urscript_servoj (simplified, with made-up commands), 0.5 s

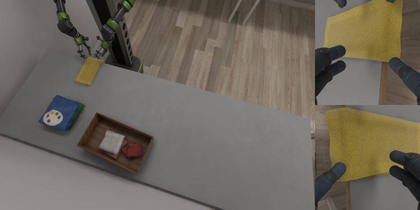R joints -32 -27 102 20 -75 12, 287 -37 842, 49 39 -78, 84 3 55, 59, tips 0 -39 145, 12 38 147, -12 38 146. L joints -23 -36 104 22 -64 -3, 267 72 848, 59 -46 -67, -75 0 -66, 59, tips 0 39 146, 12 -38 147, -12 -38 146. Torso joints 788. Base. Camera 887 732 1835, -33 -9 -94, -28 96 1
right: servoj([-0.5624, -0.4708, 1.7807, 0.3438, -1.3081, 0.2081])
right: rq_move(135)
right: set_thumb([0.000, -0.039, 0.145])
right: set_index([0.012, 0.038, 0.147])
right: set_middle([-0.012, 0.038, 0.146])
left: servoj([-0.4092, -0.6212, 1.8205, 0.3798, -1.1099, -0.0607])
left: rq_move(135)
left: set_thumb([0.000, 0.039, 0.146])
left: set_index([0.012, -0.038, 0.147])
left: set_middle([-0.012, -0.038, 0.146])
set_torso([0.788])
set_base([0.000, 0.000, 0.0000])

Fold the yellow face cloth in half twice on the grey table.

right: servoj([-0.4619, -0.5511, 1.7089, 0.4721, -1.1004, -0.1066])
right: rq_move(134)
right: set_index([0.012, 0.039, 0.147])
right: set_middle([-0.012, 0.039, 0.147])
left: servoj([-0.3761, -0.5707, 1.7218, 0.4653, -1.1119, -0.1927])
left: rq_move(134)
